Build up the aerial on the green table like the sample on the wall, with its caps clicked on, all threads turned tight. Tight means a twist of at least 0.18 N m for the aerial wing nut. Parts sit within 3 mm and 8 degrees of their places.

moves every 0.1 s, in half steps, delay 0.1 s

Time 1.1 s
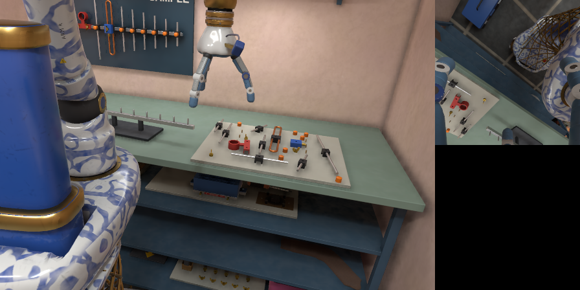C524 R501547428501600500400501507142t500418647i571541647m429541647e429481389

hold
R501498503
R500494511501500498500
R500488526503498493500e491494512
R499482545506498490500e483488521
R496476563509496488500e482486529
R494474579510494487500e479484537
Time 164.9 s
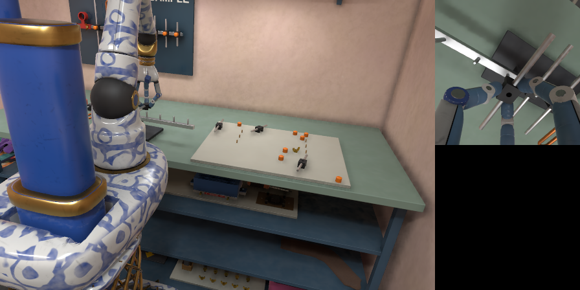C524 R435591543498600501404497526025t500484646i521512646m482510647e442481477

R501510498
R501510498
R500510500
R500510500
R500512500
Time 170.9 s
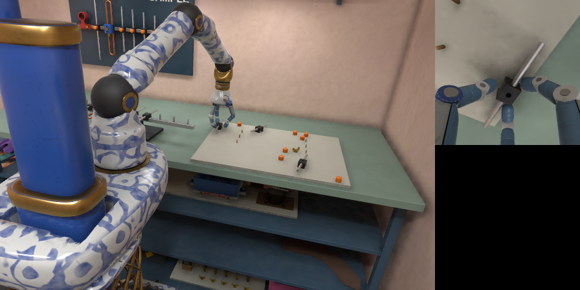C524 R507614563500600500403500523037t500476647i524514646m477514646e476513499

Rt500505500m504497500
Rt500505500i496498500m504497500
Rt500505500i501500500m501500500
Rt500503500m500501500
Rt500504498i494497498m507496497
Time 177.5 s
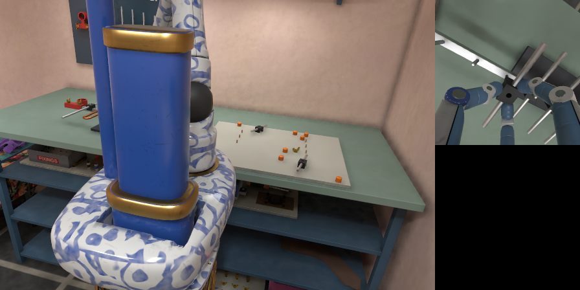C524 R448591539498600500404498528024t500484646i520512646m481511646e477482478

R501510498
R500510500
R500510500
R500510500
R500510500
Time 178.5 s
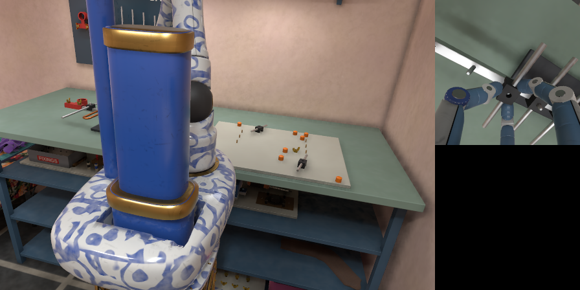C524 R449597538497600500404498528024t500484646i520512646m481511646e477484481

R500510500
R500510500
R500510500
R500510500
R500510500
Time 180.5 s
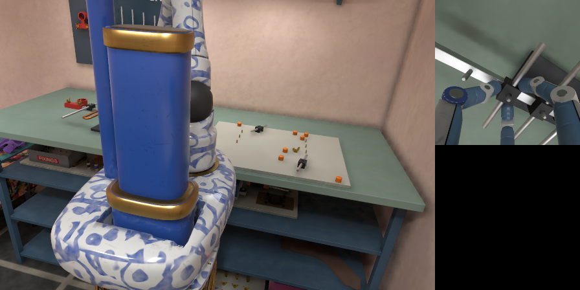C524 R449601538497600500404497528030t500481646i522513646m479512646e476485483

R502492501t500493500i504502500m496503500
R501476503t500489500i508504500m493504500
R506456500t500488500i509505500m491505500
R520438497t500489500i507504500m493504500
R550440492i503501500m496502500
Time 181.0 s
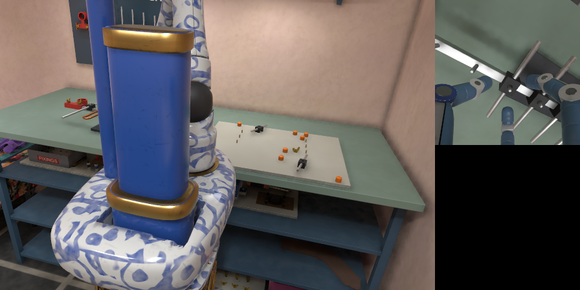C524 R450594538497600500404497528055t500466646i532519646m469518647e477483480

R591464487500502500500
R623486484500506500500i499499500
R640496483498506499500i499500500
R646500480499506497500
R645502476499506497500
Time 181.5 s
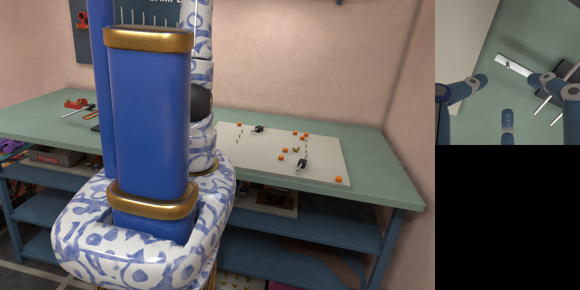C524 R480587534497600500405497531060t500462646i533519646m467519647e486478469

R646506470499506497500
R642510462499506497500
R638516452501506498500
R635520442501506498500
R634524435499506497500
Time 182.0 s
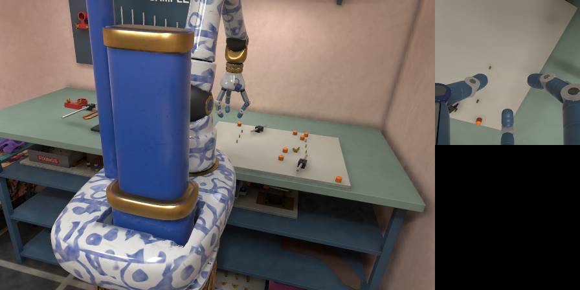C524 R519590523498600501407497536060t500462646i533519646m467519647e496477465

R629526431499506497500
R626528427500506496500
R623530424500506496500
R618532420499506497500
R612534420499506497500
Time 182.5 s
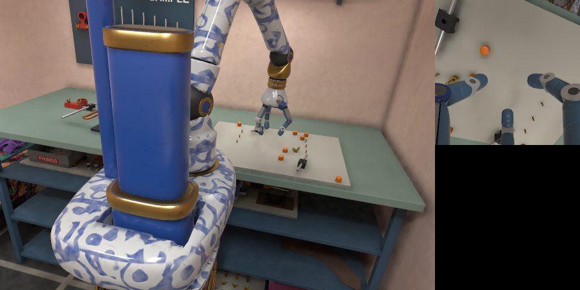C524 R550596506499600500409499541060t500462646i533519646m467519647e508479464

R601532426499506497500
R583526438
R562520453499502497500e534516501
R538514470
R521508485501502498500
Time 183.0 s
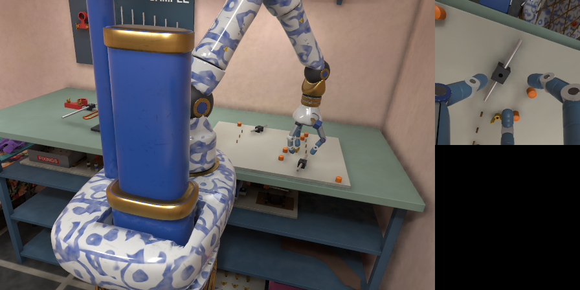C524 R576604486499600500411499545060t500462646i533519646m467519647e523485463

R509504493501502498500
hold
hold
R500510500t500501500i498499500m502499500
R501522498500498500500t500504500i496497500m504497500
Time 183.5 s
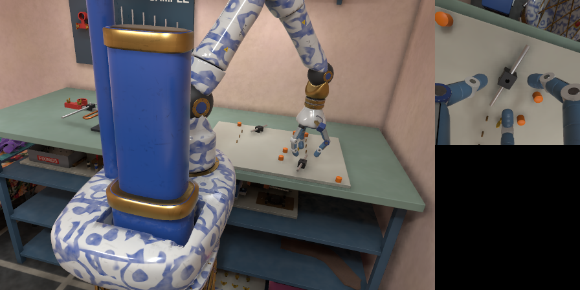C524 R577605485500600500411500545060t500462646i533519646m467519647e524486463

R503532499m504497500
R500538500t500504500i496498500m504497500
R500530500t500504500i496498500m505498500
R498520499t500504500i496498500m505498500
R500510500t500504500i496498500m505498500
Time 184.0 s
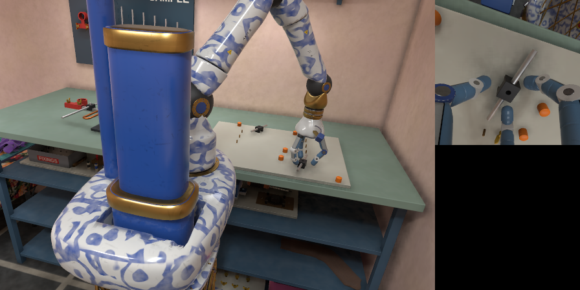C524 R578614485500600500411500545047t500468646i527516646m473515647e529489465

Rt500504500i496498500m504497500
Rt500504500i496498500m504497500
Rt500504500i496498500m504497500
Rt500504500i496498500m505498500
Rt500504500i496498500m505498500
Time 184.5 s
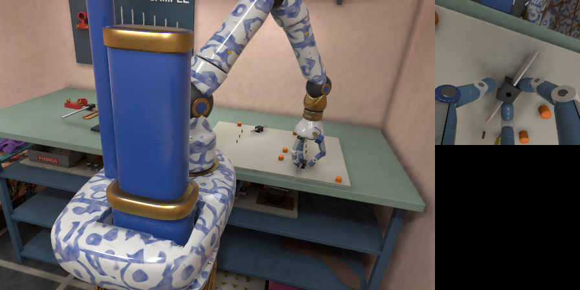C524 R578614485500600500411500545034t500474646i522513646m479512647e530490465

Rt500504501i501500500m501500500
Rt500504501i501500500
Rt500504500
Rt500506500
Rt500506500
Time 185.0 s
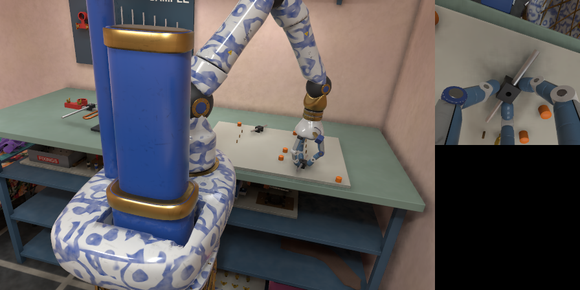C524 R578614485500600500411500545030t500480647i523513647m480511647e530490465

Rt500505500
Rt500503498i495497498m506496497
Rt500507496i488493495m512492494
Rt500511494i482490492m518489491
Rt500512494i483491492
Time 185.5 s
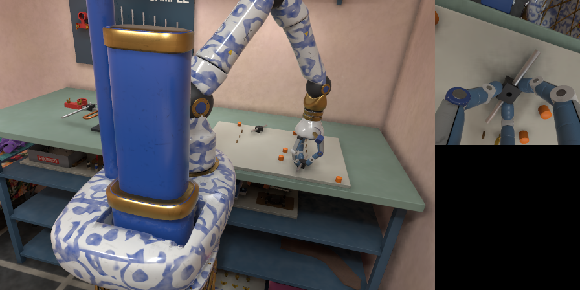C524 R578614485500600500411500545025t500484646i521512646m481511646e530490465

R500496500t500508496i488494495m513493494
R500482500i489495495m512494495
R497460501
R490426509
R477402521500498500500
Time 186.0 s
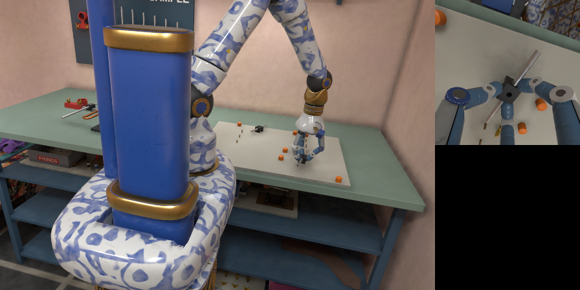C524 R577608485500600500411500545025t500484646i521512646m481511646e527488464

R445402545t500509496i487493495m514492494
R417418568497496501500t500510495i486492493m515491492
R395446585497494501500t500511494i484491492m517491491
R384472592499494502500
R378488589i484492493
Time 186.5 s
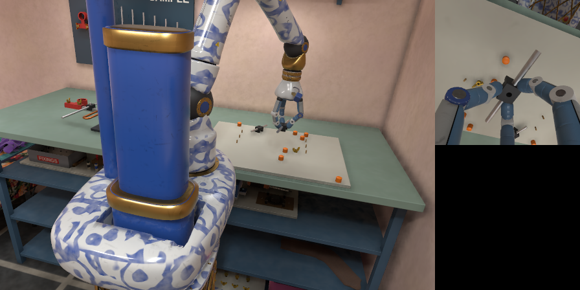C524 R557587501501600500409501542024t500484646i521511646m482510646e508478459

R376496584499496502500
R368500577499494502500
R361500567501494503500
R357500557502494501500
R353500551502494501500
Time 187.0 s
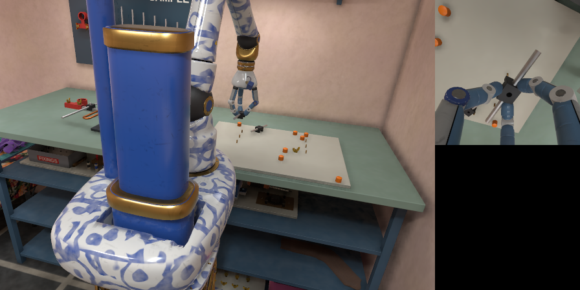C524 R521586522501600500407501537024t500484645i521511646m482510646e497476462

R353500545501494503500
R352500538499494502500
R354502532499494502500
R360502526
R380500519501496503500
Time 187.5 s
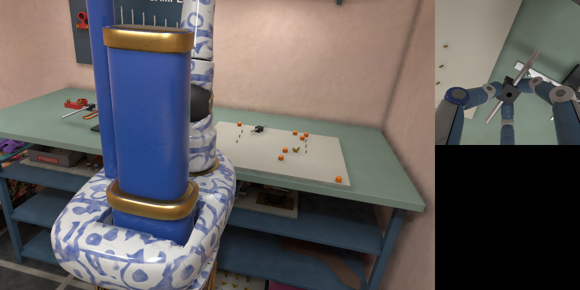C524 R482586533501600499405501533024t500484645i521511646m482510646e488477467

R403500515
R434500510501498503500
R459500505t500509496i486494494m514492493
R482500502t500507497i487495495m512493494
Ri488495495m512494495
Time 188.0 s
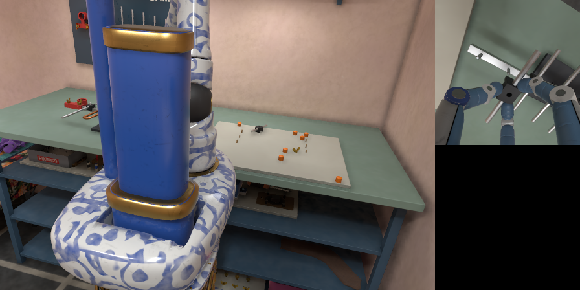C524 R462587536500600500405500531024t500484646i521512646m482510646e483479472

hold
hold
R501502498500498500500
R501506496
R503508497499498502500
